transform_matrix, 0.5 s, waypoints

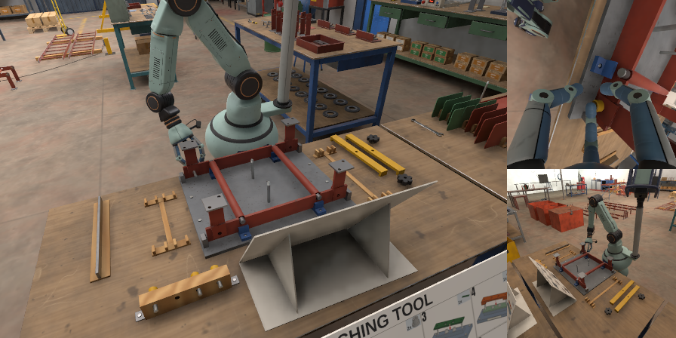R 124 -257 56, 48 28 -83, 88 -14 46, 30, tips 0 -23 146, 21 12 146, -20 10 146. Base. Camera 1073 -369 676, -76 27 -58, 36 93 -4
matrix: -0.008 0.878 0.478 0.124 0.950 -0.143 0.279 -0.257 0.313 0.456 -0.833 0.056; gripper: 0.030; thumb: 0.000 -0.023 0.146; index: 0.021 0.012 0.146; middle: -0.020 0.010 0.146
base: 0.000 0.000 0.000

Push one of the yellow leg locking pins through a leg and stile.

matrix: -0.008 0.878 0.478 0.100 0.949 -0.143 0.279 -0.257 0.314 0.457 -0.832 0.073; gripper: 0.032; thumb: 0.000 -0.023 0.147; index: 0.020 0.011 0.146; middle: -0.021 0.013 0.146
